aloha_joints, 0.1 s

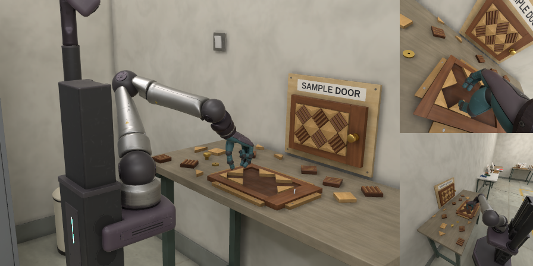R joints -65 50 -113 129 82 65 -73, 419 -73 868, 1 0 -100, 99 -11 0, 32, tips 15 24 124, 23 71 125, 6 72 125, -10 40 65, -21 39 59. Torso joints 494. Base. Camera -620 -1150 1377, 61 75 -26, 78 -63 0
[-1.135, 0.876, -1.967, 2.248, 1.432, 1.143, -1.270, 0.34, 0.015, 0.024, 0.124, 0.023, 0.071, 0.125, 0.006, 0.072, 0.125, -0.010, 0.040, 0.065, -0.021, 0.039, 0.059, 0.494, 0.000, 0.000, 0.000]

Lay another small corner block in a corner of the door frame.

[-1.369, 1.152, -2.012, 2.231, 1.399, 1.100, -0.723, 0.24, 0.016, 0.033, 0.122, 0.023, 0.067, 0.124, 0.006, 0.067, 0.124, -0.010, 0.040, 0.063, -0.021, 0.039, 0.057, 0.494, 0.000, 0.000, 0.000]
